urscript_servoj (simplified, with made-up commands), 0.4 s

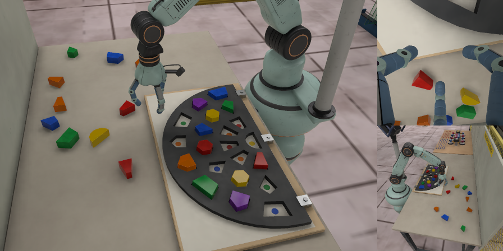R joints -12 23 98 -1 54 -35, 485 108 80, 0 1 -100, 67 74 0, 73, tips 0 -44 146, 39 22 147, -39 22 147. Torso joints 308. Base. Camera 583 918 742, -19 -70 -69, -97 24 2
servoj([-0.2155, 0.4009, 1.7159, -0.0121, 0.9360, -0.6095])
rq_move(124)
set_thumb([0.000, -0.044, 0.146])
set_index([0.039, 0.022, 0.147])
set_middle([-0.039, 0.022, 0.147])
set_torso([0.308])
set_base([0.000, 0.000, 0.0000])

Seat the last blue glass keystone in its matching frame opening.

servoj([0.0168, 0.4374, 1.6467, 0.0146, 0.9686, -0.3482])
rq_move(122)
set_thumb([0.000, -0.045, 0.146])
set_index([0.039, 0.023, 0.146])
set_middle([-0.039, 0.023, 0.147])
